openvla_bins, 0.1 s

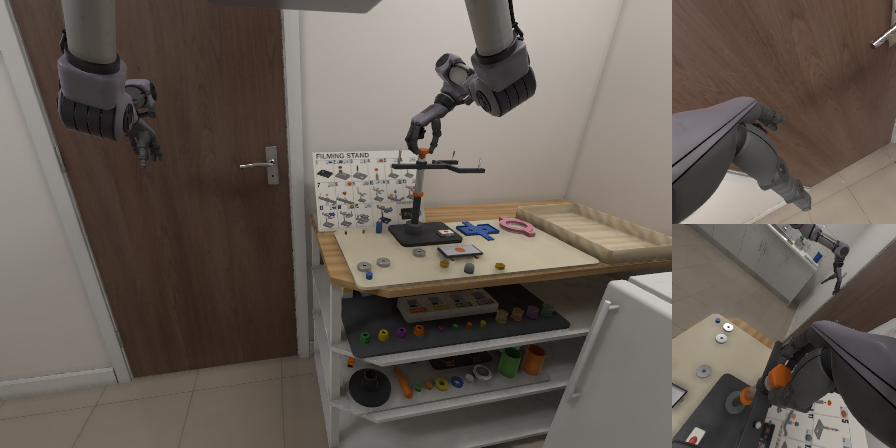R 273 -234 983, -1 92 38, -98 6 -17, 33, tips 15 20 124, 22 69 126, 5 69 125, -11 40 66, -27 38 59. L -582 -199 981, -1 92 38, 19 38 -91, 96, tips 15 12 123, 26 -105 124, 5 -106 125, -16 -106 122, -40 -102 103. Base. Camera 471, 1 -92 -38

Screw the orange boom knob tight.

128 128 128 128 136 131 45 128 130 128 128 127 128 128 127 128 128 128 127 128 128 127 128 128 128 128 128 128 255 128 128 128 128 128 128 128 128 128 128 128 128 128 128 128 128 128 128
